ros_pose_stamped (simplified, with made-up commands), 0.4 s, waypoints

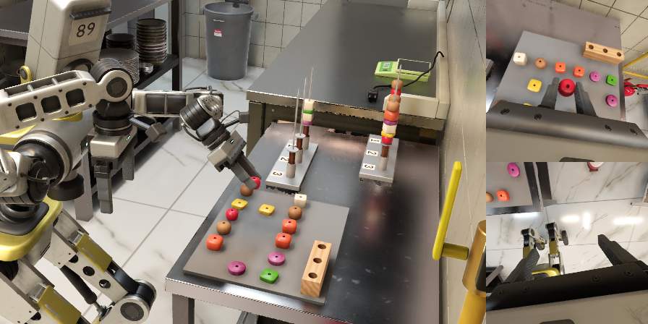R 279 -292 276, 0 0 -100, 0 -100 0, 110. L 497 30 144, 70 -11 -71, -16 -99 0, 29. Base. Camera 603 -1158 812, -10 88 -46, 99 14 5
right_pose: {position: {x: 0.2790, y: -0.2919, z: 0.2764}, orientation: {x: -1.000, y: 0.000, z: 0.000, w: 0.001}}
right_gripper: {position: 0.1100}
left_pose: {position: {x: 0.4972, y: 0.0296, z: 0.1444}, orientation: {x: 0.921, y: -0.073, z: 0.382, w: 0.031}}
left_gripper: {position: 0.0293}
base: {forward: 0.0000, left: 0.0000, turn_left: 0.000}

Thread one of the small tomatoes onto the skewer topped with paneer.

right_pose: {position: {x: 0.2792, y: -0.2916, z: 0.2764}, orientation: {x: -1.000, y: 0.000, z: 0.000, w: 0.000}}
left_pose: {position: {x: 0.4971, y: 0.1256, z: 0.1782}, orientation: {x: 0.921, y: -0.073, z: 0.382, w: 0.030}}
left_gripper: {position: 0.0271}
